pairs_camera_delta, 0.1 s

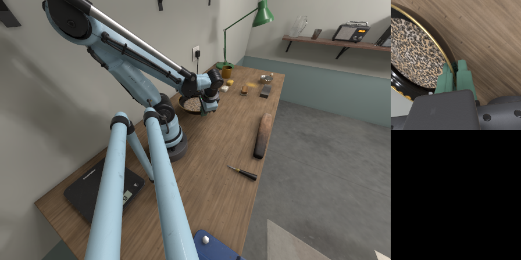R 39 -84 619, -11 37 92, 27 90 -34, 9. Camera 468, 0 -69 -72

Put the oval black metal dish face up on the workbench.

position x=+31 y=+35 z=-33 rotation rx=+0.0 ry=+5.9 rz=+6.1 grip=-8
